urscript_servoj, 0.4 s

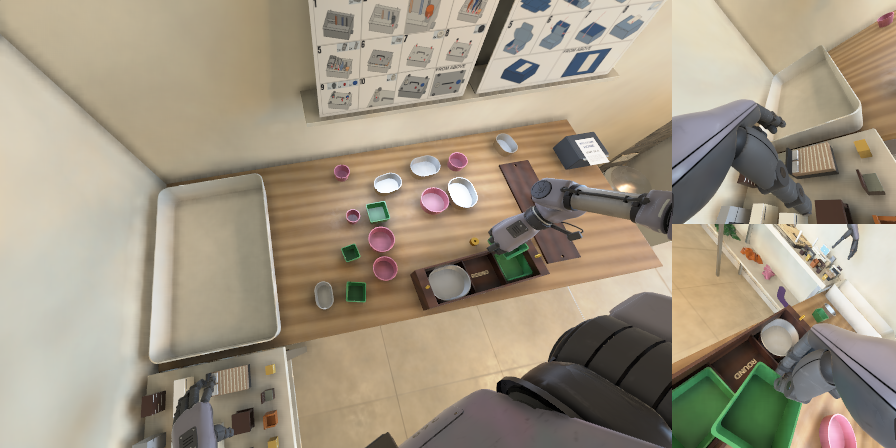R joints -48 80 86 124 -51 -121, 168 -576 937, -1 -12 -99, 3 99 -12, 0, tips 15 40 124, 21 52 126, 5 52 125, -12 42 56, -28 40 51. L joints -52 0 139 0 -43 0, 224 271 1000, 12 0 -99, -99 0 -12, 96, tips 15 12 123, 26 -105 124, 5 -106 125, -16 -106 122, -40 -102 103. Torso joints 643. Base. Head -31 68. Camera 209 -30 1731, 33 -20 -92, -52 -85 0
servoj([-0.8383, 1.4006, 1.5092, 2.1604, -0.8921, -2.1171]) # right
rq_move(255) # right
set_thumb([0.015, 0.040, 0.124]) # right
set_index([0.021, 0.052, 0.126]) # right
set_middle([0.005, 0.052, 0.125]) # right
set_ring([-0.012, 0.042, 0.056]) # right
set_little([-0.028, 0.040, 0.051]) # right
servoj([-0.9008, 0.0040, 2.4185, 0.0007, -0.7477, 0.0013]) # left
rq_move(0) # left
set_thumb([0.015, 0.012, 0.123]) # left
set_index([0.026, -0.105, 0.124]) # left
set_middle([0.005, -0.106, 0.125]) # left
set_ring([-0.016, -0.106, 0.122]) # left
set_little([-0.040, -0.102, 0.103]) # left
set_torso([0.643])
set_base([0.000, 0.000, 0.0000])
set_head([-0.5476, 1.1793])

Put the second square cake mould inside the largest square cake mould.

servoj([-0.8389, 1.4041, 1.5130, 2.1571, -0.8881, -2.1102]) # right
set_thumb([0.018, 0.063, 0.113]) # right
set_index([0.020, 0.038, 0.120]) # right
set_middle([0.005, 0.041, 0.118]) # right
set_ring([-0.011, 0.041, 0.056]) # right
set_little([-0.027, 0.039, 0.052]) # right
servoj([-0.8964, -0.0002, 2.4182, 0.0015, -0.7509, -0.0030]) # left
set_base([0.003, -0.001, -0.0138])
set_head([-0.5449, 1.1794])
